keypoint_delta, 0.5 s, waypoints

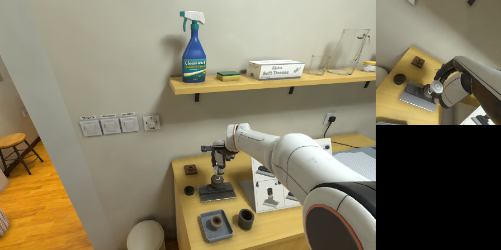R 142 558 606, 0 100 0, -4 0 100, 39, tips 22 37 176, 34 97 177, 9 98 177, -14 60 80, -31 60 73. Base. Camera 1599, 0 48 88, 100 0 0

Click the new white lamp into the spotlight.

R500512503499500514499500486t501516496i499492498m499492497r500500500l501500500 B500500500
